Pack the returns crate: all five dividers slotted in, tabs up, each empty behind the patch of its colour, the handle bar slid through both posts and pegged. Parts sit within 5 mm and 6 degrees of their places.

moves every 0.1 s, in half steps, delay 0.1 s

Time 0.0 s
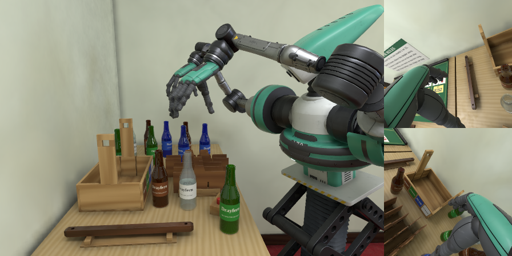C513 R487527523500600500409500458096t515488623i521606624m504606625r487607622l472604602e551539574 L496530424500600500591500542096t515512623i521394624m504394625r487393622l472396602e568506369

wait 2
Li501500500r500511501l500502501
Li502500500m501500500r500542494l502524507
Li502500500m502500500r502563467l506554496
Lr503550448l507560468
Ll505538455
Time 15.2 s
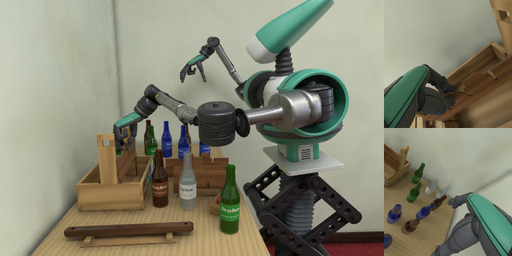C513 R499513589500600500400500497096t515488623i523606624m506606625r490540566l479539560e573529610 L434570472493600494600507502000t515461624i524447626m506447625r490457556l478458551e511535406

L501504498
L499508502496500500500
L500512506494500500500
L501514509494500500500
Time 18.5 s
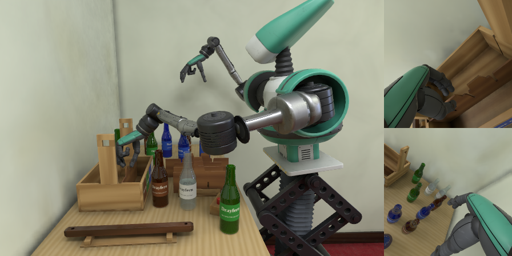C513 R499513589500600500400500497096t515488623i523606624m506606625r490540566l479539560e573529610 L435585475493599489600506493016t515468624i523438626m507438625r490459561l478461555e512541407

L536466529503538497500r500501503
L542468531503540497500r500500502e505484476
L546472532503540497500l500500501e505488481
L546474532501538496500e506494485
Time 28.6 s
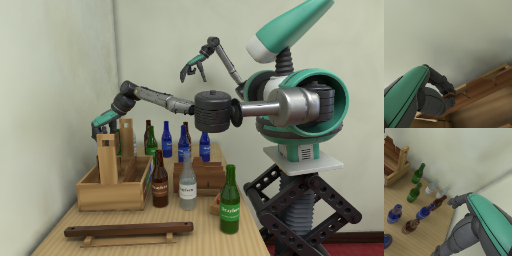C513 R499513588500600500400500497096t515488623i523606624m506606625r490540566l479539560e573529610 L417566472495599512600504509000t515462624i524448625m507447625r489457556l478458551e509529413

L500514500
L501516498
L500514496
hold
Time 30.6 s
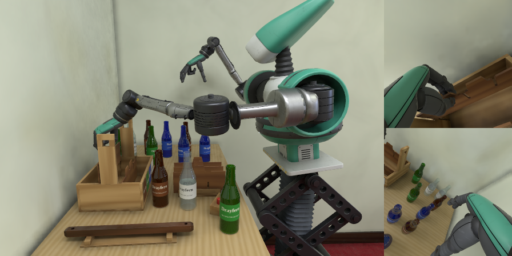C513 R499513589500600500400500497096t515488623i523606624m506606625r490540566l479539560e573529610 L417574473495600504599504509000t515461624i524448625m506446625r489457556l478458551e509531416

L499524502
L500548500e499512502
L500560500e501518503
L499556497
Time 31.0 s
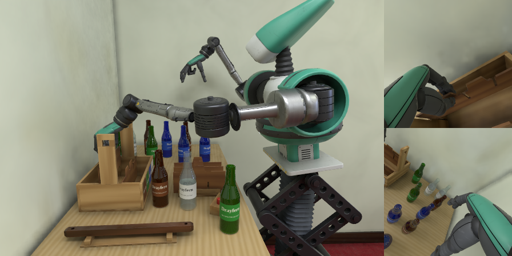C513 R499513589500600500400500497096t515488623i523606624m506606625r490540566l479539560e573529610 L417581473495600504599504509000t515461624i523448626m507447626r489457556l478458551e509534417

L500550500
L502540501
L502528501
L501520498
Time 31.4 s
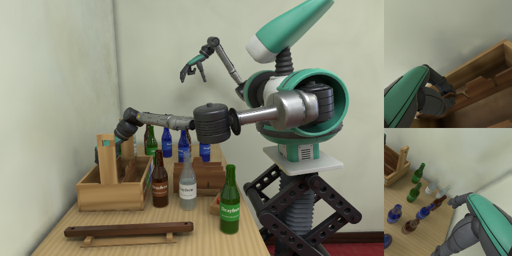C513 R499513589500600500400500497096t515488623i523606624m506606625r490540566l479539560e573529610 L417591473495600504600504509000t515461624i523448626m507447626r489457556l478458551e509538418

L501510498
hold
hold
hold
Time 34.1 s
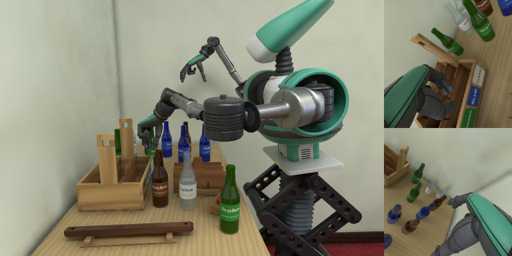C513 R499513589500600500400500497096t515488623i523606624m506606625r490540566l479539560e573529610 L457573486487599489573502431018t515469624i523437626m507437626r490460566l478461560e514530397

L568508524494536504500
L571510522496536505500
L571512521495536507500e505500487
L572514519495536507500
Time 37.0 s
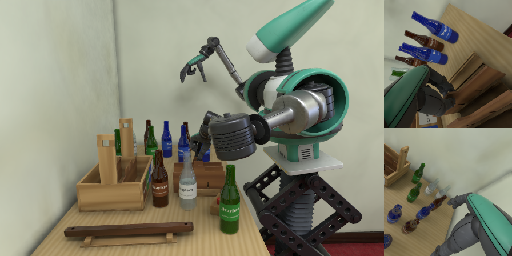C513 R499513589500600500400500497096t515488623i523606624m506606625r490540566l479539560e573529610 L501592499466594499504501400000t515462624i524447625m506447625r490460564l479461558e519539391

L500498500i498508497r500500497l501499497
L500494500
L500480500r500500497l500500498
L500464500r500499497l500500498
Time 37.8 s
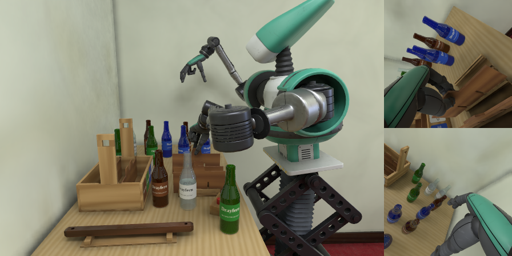C513 R499513589500600500400500497096t515488623i523606624m506606625r490540566l479539560e573529610 L498578499466594500504501400000t515461624i524447625m506447625r490459558l479460553e517530391

L425426501e493466512
L418434501502500501500r499498499l500499499e492474514
L413446499e491482518
L406454499e489486524
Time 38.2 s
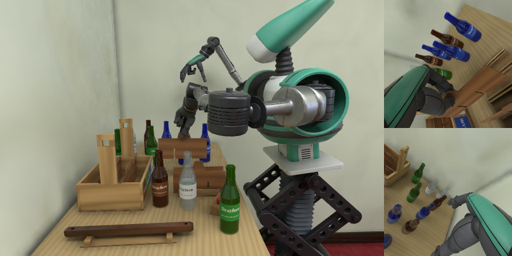C513 R499513589500600500400500497096t515488623i523606624m506606625r490540566l479539560e573529610 L481564499466594500504501400000t515461624i524447625m506447625r490458556l478459551e515524394

L403464497502502501500e487492529
L400474494
L396482493
L396492493
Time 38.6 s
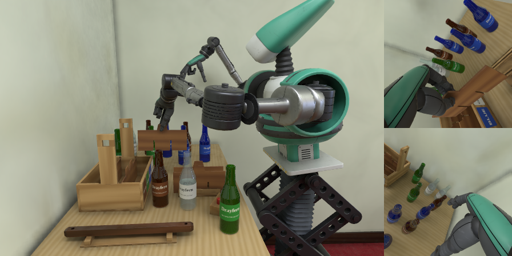C513 R499513589500600500400500497096t515488623i523606624m506606625r490540566l479539560e573529610 L460557498466594501503502400000t515461624i524447625m506447625r490457556l478458551e512524402

L395500495502500501500
L396510497
L399518500501498503500e486504572
L409526502501498503500e490502577
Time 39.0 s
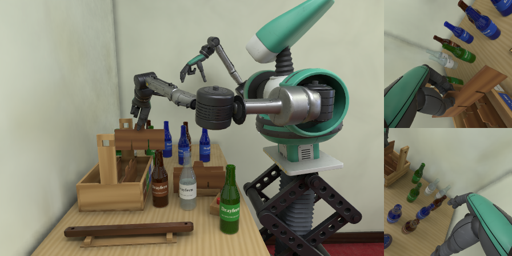C513 R499513589500600500400500497096t515488623i523606624m506606625r490540566l479539560e573529610 L437557497467594502503503400000t515461624i524447625m506447625r490457556l478458551e509525416

L437530502
L468528501501500503500
L487518500
hold
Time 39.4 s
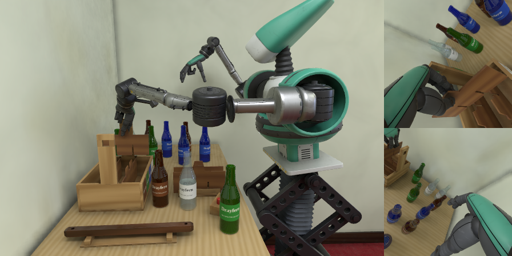C513 R499513589500600500400500497096t515488623i523606624m506606625r490540566l479539560e573529610 L426564497466594502503504400000t515461624i524447625m506447625r490457556l478458551e508527425

hold
hold
L503504499504502506500
L505508498507502511500
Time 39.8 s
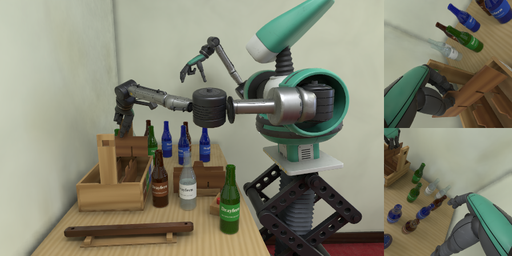C513 R499513589500600500400500497096t515488623i523606624m506606625r490540566l479539560e573529610 L426564497465594503503504400000t515461624i524447625m506447625r490457556l478458551e508528423

L505512498505502508500
L503514499
L502516501
L502518501
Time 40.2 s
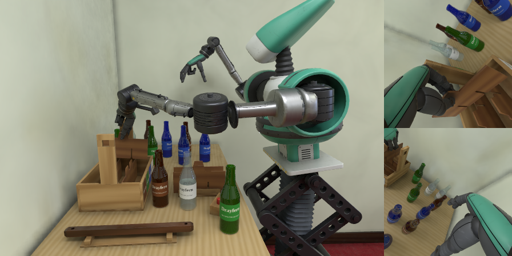C513 R499513588500600500400500497096t515488623i523606624m506606625r490540566l479539560e573529610 L426566497461592506501507400000t515461624i524447625m506447625r490457556l478458551e508531420

L502516501
L504514500
L507510498
L506506500501500498500
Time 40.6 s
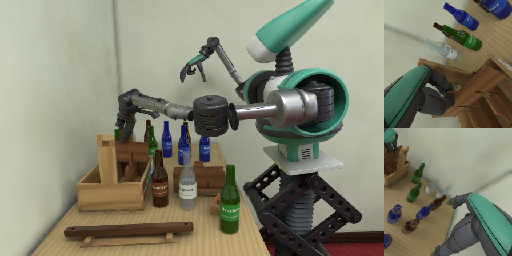C513 R499513589500600500400500497096t515488623i523606624m506606625r490540566l479539560e573529610 L427570497461592506501507400000t515461624i524447625m506447625r490457556l478458551e509533419

L500508500501500496500
L496514500500500494500
L492520499499500491500
L487520500501500492500
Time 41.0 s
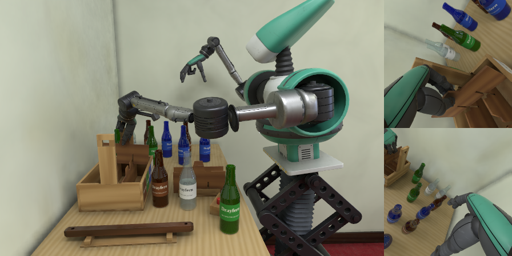C513 R499513589500600500400500497096t515488623i523606624m506606625r490540566l479539560e573529610 L427573497464593506501507400000t515461624i524447625m506447625r490457556l478458551e509534422

L492512499500500494500
L497504501
hold
hold
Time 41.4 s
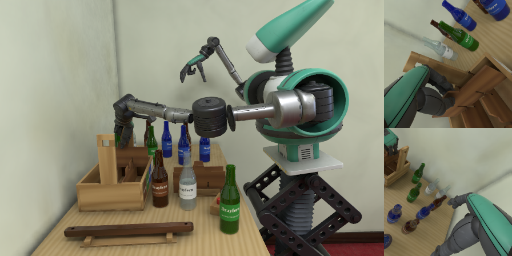C513 R499513589500600500400500497096t515488623i523606624m506606625r490540566l479539560e573529610 L425575497468594507502508400000t515461624i524447625m506447625r490457556l478458551e508534425

L501524498499500502500
L501548498
L500558500
L497552501
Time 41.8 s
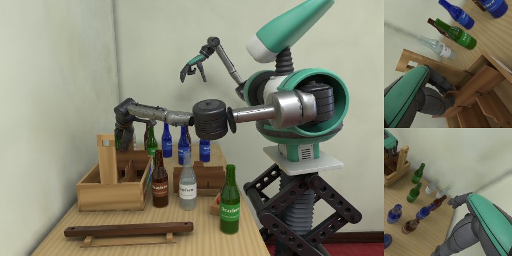C513 R499513589500600500400500497096t515488623i523606624m506606625r490540566l479539560e573529610 L425582497467594506502507400000t515461624i524447625m506447625r490457556l478458551e509538426

L500546500
L500538500e501510503
L502528501e501506503
L500518500
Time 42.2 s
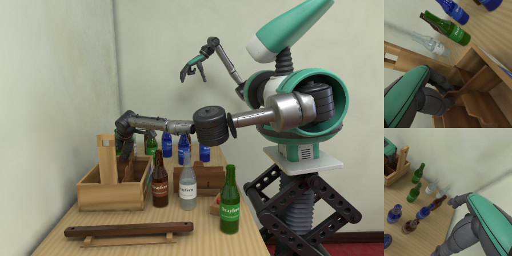C513 R499513589500600500400500497096t515488623i523606624m506606625r490540566l479539560e573529610 L425592497467594506502507400000t515461624i524447625m506447625r490457556l478458551e509541427

L500508500t502485494m500506497
hold
hold
hold
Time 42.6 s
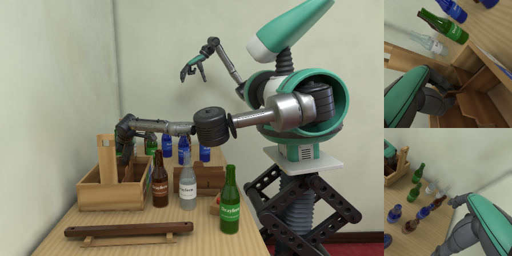C513 R499513589500600500400500497096t515488623i523606624m506606625r490540566l479539560e573529610 L425593497467594506502507400000t515461624i524447625m506447625r490457556l478458551e510541428

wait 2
Re510492502
hold
Re511490500 Le499500502
hold
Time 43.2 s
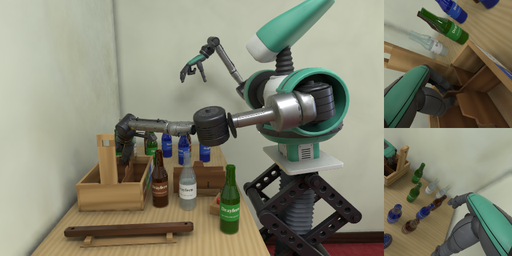C513 R499513589500600500400500497096t515488623i523606624m506606625r490540566l479539560e575528610 L425593497467594506502507400000t515461624i524447625m506447625r490457556l478458551e510541428

R500500500e508492501 Le498502499
Re510494502
hold
Re508492501 Le500500500
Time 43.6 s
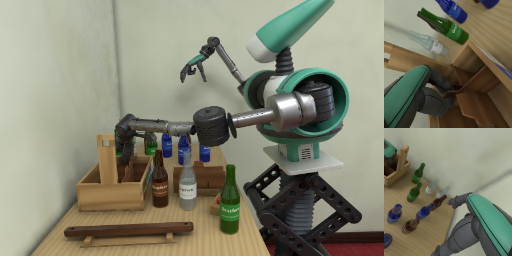C513 R499513589501600500400501497096t515488623i523606624m506606625r490540566l479539560e576526610 L425593497467594506502507400000t515461624i524447625m506447625r490457556l478458551e510541428

hold
Re508492501 Le498500499
R500498500
Re509492499 Le498500499
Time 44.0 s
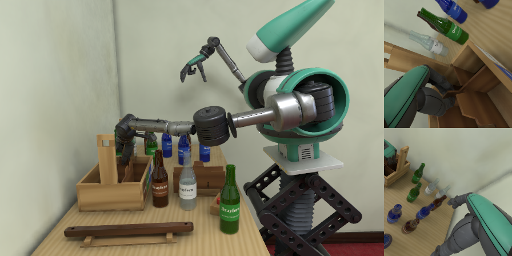C513 R499513589500600500400500497096t515488623i523606624m506606625r490540566l479539560e578525610 L425593497467594506502507400000t515461624i524447625m506447625r490457556l478458551e510541428

hold
hold
hold
hold
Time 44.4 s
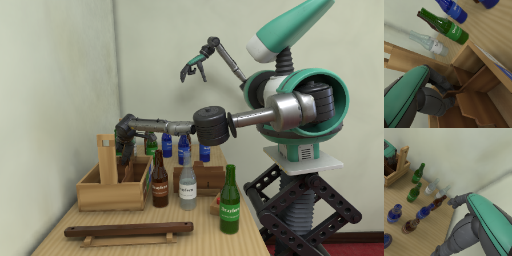C513 R499513589500600500400500497096t515488623i523606624m506606625r490540566l479539560e579524610 L425593497467594506502507400000t515461624i524447625m506447625r490457556l478458551e510541428

Lt502490497i499505498m499504498
L501500498t500498500i500501500m500501500
Lt500501500i500499500m500499500
Lt500501500i500499500m500499500
Lt500501500i500498500m500498500
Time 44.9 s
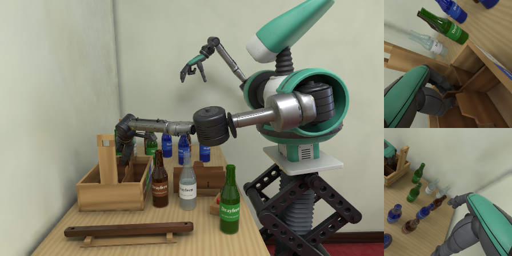C513 R499513589500600500400500497096t515488623i523606624m506606625r490540566l479539560e579524610 L425593497467594506502507400002t514463624i524446626m506445626r490457556l478458551e510541428

L500496500t500502500i500497500m500497500
L500484500t501506500i500492500m500493500r500501502l500501501
L501468498r501503503l501502505
L500448487t501503500r500502506l500501504
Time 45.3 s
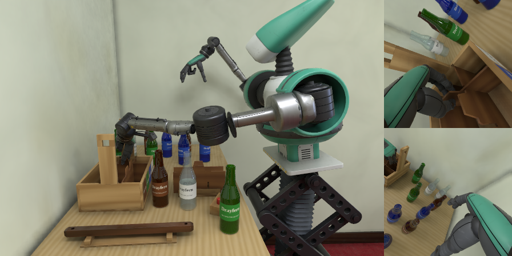C513 R499513589500600500400500497096t515488623i523606624m506606625r490540566l479539560e579524610 L425590497467594506502507400014t515468624i524439626m506439626r490459557l478460552e509540427

L502432473t500501500r500501504l501502504
L500426455t500501500m500498500l501501504
L502432445r500500502l501501504
L502448454498500499500r500500502
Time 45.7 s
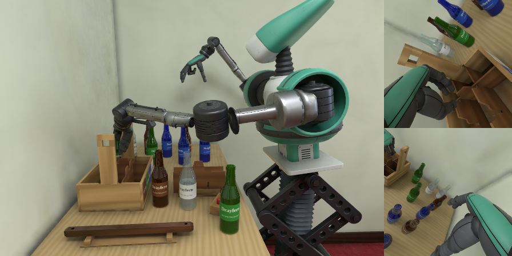C513 R499513589500600500400500497096t515488623i523606624m506606625r490540566l479539560e579524610 L425577490467594506502507400017t515469624i524437626m506437626r490460562l479461557e509536420

L502466471r500500502
L500484487500500500500r500500502
Lr500500502
L500500500r500500502
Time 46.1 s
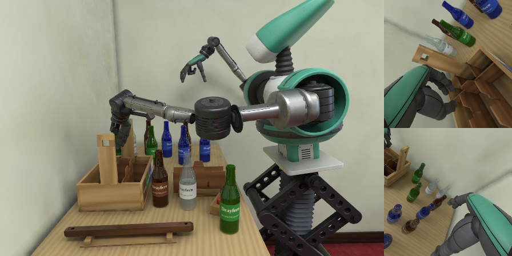C513 R499513589500600500400500497096t515488623i523606624m506606625r490540566l479539560e579524610 L426571485467594506502507400018t515469624i524437626m506436626r490460564l479461559e509533414

hold
R500496500 L500498500
R503486499e496496500 L502484501e504512512
R504470500e491484501 L502466501499500502500e511516528
R503456499e494468500 L500454500e515500540
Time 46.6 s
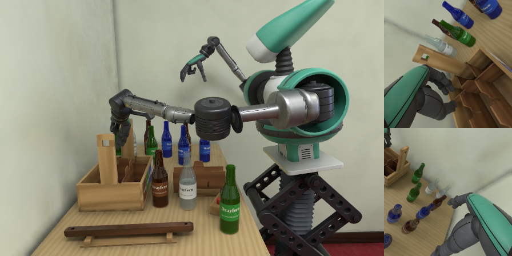C513 R499511589500600500400500497096t515488623i523606624m506606625r490540566l479539560e578523610 L425568485467594506502507400018t515469624i524437626m506436626r490460566l479461559e510535417

R503456499e496462500 L501456498e516486542
R500466500e496470499 L501468498e514484542
R496482500e492486499 L498486499501500498500e510494536
R494498500e492500499 L497502501e506506524
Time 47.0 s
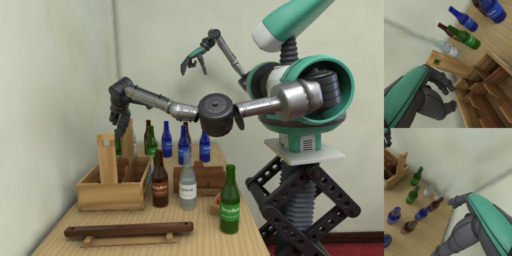C513 R499502589500600500400500497096t515488623i523606624m506606625r490540566l479539560e576516610 L426560485466594506502507400018t515469624i524437626m506436626r490460566l479461559e513532425

hold
L498498499
hold
hold
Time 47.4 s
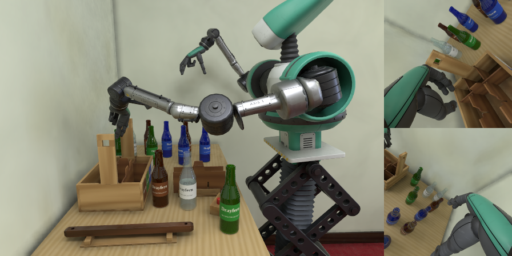C513 R498503589501600500400501497096t515488623i523606624m506606625r490540566l479539560e576516610 L425561485467594506502507400018t515469624i524437626m506436626r490460566l479461559e513533426

hold
hold
Re508492501 Le499500502
hold
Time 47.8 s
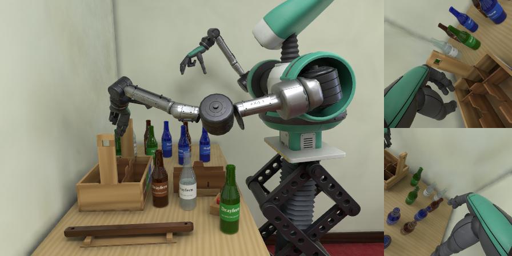C513 R499503589500600500400500497096t515488623i523606624m506606625r490540566l479539560e576516610 L426561485467594506502507400018t515469624i524437626m506436626r490460566l479461559e513533426

hold
Re508494501 Le500500500
hold
hold
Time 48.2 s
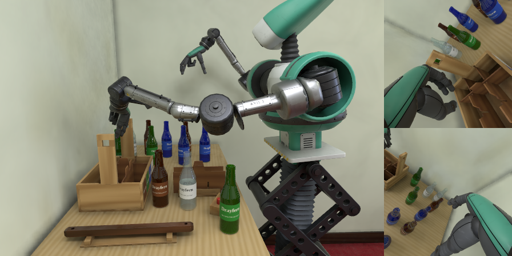C513 R499503589501600500400501497096t515488623i523606624m506606625r490540566l479539560e578515610 L425561485467594506502507400018t515469624i524437626m506436626r490460566l479461559e513533427

Re508492501 Le500500500
hold
hold
R502496501e506494500 Le501500498
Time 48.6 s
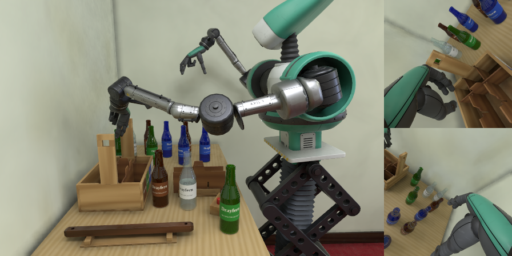C513 R499503589501600500400501497096t515488623i523606624m506606625r490540566l479539560e579514610 L425561485467594506502507400018t515469624i524437626m506436626r490460566l479461559e513533427

Re507494498
hold
Re506494500 Le499500502
hold
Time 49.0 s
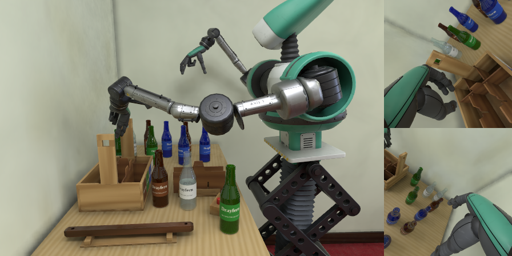C513 R499503589500600500400500497096t515488623i523606624m506606625r490540566l479539560e580513610 L425561485467594506502507400018t515469624i524437626m506436626r490460566l479461559e513533426

hold
hold
hold
hold
Le498490489
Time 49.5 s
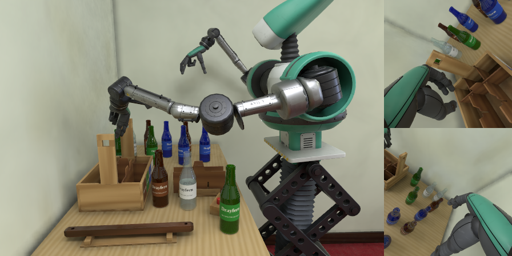C513 R499503589500600500400500497096t515488623i523606624m506606625r490540566l479539560e580512610 L425561485467594506502507400018t515469624i524437626m506436626r490460566l479461559e513533427

Le495482479
Le495480479
Le496480483
L500498500
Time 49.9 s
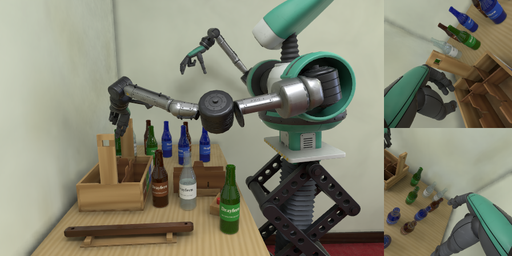C513 R499503589501600500400500497096t515488623i523606624m506606625r490540566l479539560e580512610 L425561485467594506502507400018t515469624i524437626m506436626r490460566l479461559e513530424

Le499490491
hold
hold
hold
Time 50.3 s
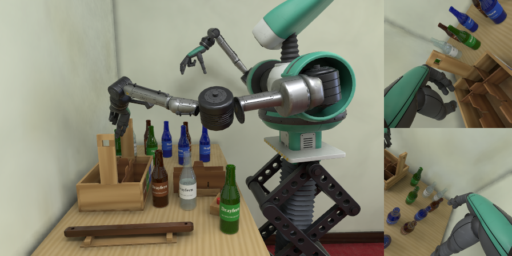C513 R499503589501600500400500497096t515488623i523606624m506606625r490540566l479539560e580512610 L425561485467594506502507400018t515469624i524437626m506436626r490460566l479461559e512528421

R509510499499496502500t500504501i500493501m500496500 L517502500500500496500
R518526498497492501500t500509501i500488501m500491500 L538506501498500489500
R535548498493486502500t500511501i500486501m500488500 L564512501498500478500
R546566496489480502500t500513500i501488500m500488500e564562490 L587516503498500471500
